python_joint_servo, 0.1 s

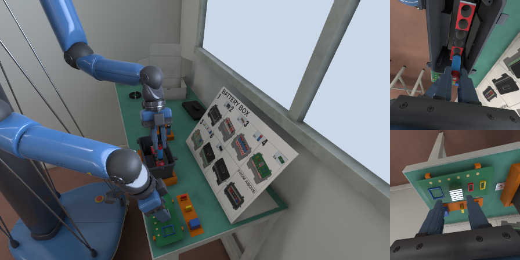R joints 14 -3 88 12 -67 -35, 480 -273 68, 35 11 -93, -31 95 0, 44. L joints -31 9 88 15 -80 -41, 459 -78 146, 12 -37 -92, 95 31 0, 17. Torso joints 789. Base. Camera 505 -624 621, 10 80 -60, 99 -6 8
right.servo_j([0.252, -0.054, 1.541, 0.217, -1.169, -0.615])
right.gripper.move(0.044)
left.servo_j([-0.541, 0.149, 1.544, 0.260, -1.388, -0.722])
left.gripper.move(0.017)
torso.move(0.789)
base.move(0.000, 0.000, 0.000)

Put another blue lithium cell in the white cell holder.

right.servo_j([0.253, -0.053, 1.541, 0.218, -1.169, -0.616])
left.servo_j([-0.543, 0.149, 1.524, 0.262, -1.369, -0.727])
left.gripper.move(0.009)
